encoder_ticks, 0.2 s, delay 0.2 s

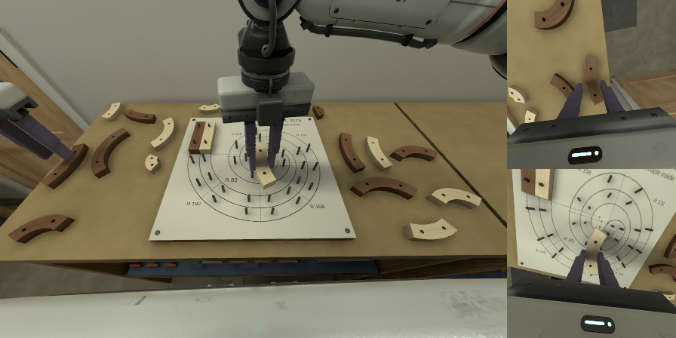R joints 107 19 -87 102 -69 95 -102, 370 -28 90, -5 -1 -100, 11 -99 0, 29. L joints 127 71 -122 87 -79 94 9, 446 481 54, 0 0 -100, 6 100 0, 44. Torso joints 285. Base. Head -2 53. Camera 144 -3 366, 60 -2 -80, -4 -100 0
3267,2260,1055,3211,1257,3130,892,29,3487,2858,660,3037,1148,3112,2155,44,285,0,0,2048,2025,2650

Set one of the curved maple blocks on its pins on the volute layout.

3238,2170,1105,3215,1232,3167,516,17,3487,2858,660,3037,1148,3112,2155,44,285,0,0,2048,2025,2650
